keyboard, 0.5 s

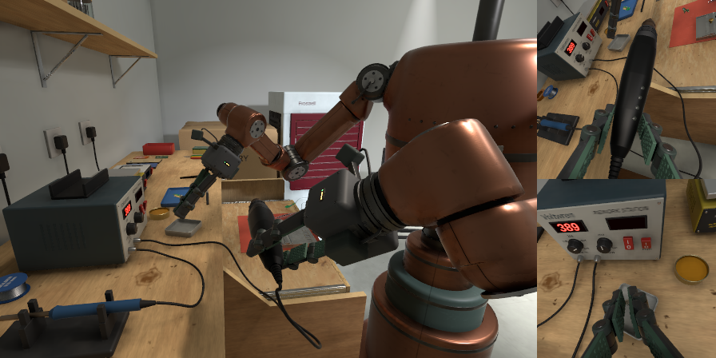R -208 280 656, -59 75 -31, -46 0 89, 8. L 6 234 384, -60 63 50, 77 61 15, 37. Camera 449, 0 29 96, 100 -1 0

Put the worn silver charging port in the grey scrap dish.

R> d1 r1 s1 L> a1 x10
